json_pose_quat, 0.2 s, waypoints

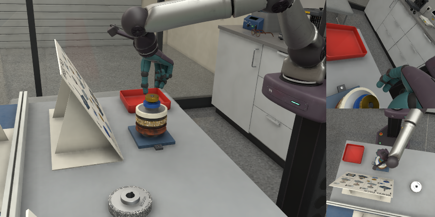R 571 -89 173, 1 -1 -100, -83 -56 0, 58, tips 15 10 124, 24 83 126, 6 83 125, -10 40 66, -22 39 59. Base. Camera 935 792 504, -38 -84 -39, -92 40 5
{"arm": {"position": [0.571, -0.089, 0.173], "rotation": [0.002, 0.883, -0.470, 0.008], "gripper": 0.058, "thumb": [0.015, 0.010, 0.124], "index": [0.024, 0.083, 0.126], "middle": [0.006, 0.083, 0.125], "ring": [-0.010, 0.040, 0.066], "little": [-0.022, 0.039, 0.059]}, "base": [0.000, 0.000, 0.000]}

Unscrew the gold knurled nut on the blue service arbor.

{"arm": {"position": [0.570, -0.090, 0.151], "rotation": [0.000, 0.819, -0.574, 0.005], "ring": [-0.010, 0.040, 0.065], "little": [-0.021, 0.039, 0.060]}}
